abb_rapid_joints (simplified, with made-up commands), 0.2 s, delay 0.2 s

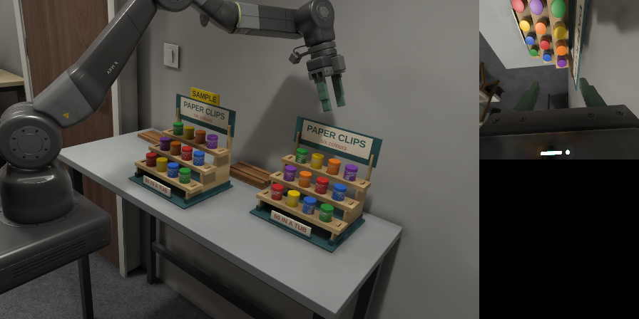R joints 23 50 42 -22 79 -111, 646 -402 1144, 2 -41 -91, 100 2 1, 70. Torso joints 486. Base. Camera -241 -808 1358, 73 57 -38, 64 -76 9
MoveAbsJ [22.8,49.7,41.7,-22.4,78.6,-111.3], v10, fine, tool0;
g_MoveTo 69.9;
Set_torso [485.9];
Set_base [0.0,0.0,0.0];

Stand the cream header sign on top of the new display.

MoveAbsJ [24.7,43.3,54.6,-22.8,72.1,-110.5], v300, fine, tool0;
Set_base [0.0,-0.1,0.0];
